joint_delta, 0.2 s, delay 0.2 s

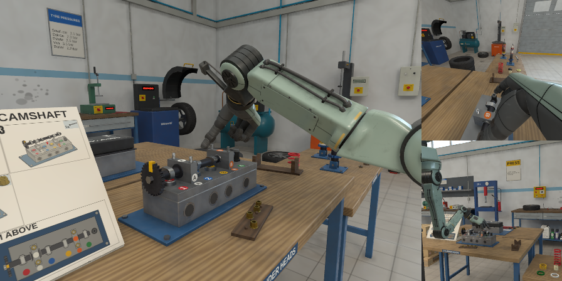R joints -22 4 115 -40 -88 98, 612 70 1013, 56 16 -81, 28 -96 0, 83, tips 20 -13 148, 19 126 148, 8 52 90, -14 48 80. Torso joints 747. Camera 11 483 1138, 84 -52 -17, -53 -85 -1

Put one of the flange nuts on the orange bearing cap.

R500497495500506505499t500500500i500499500m500500500r500500500 T520
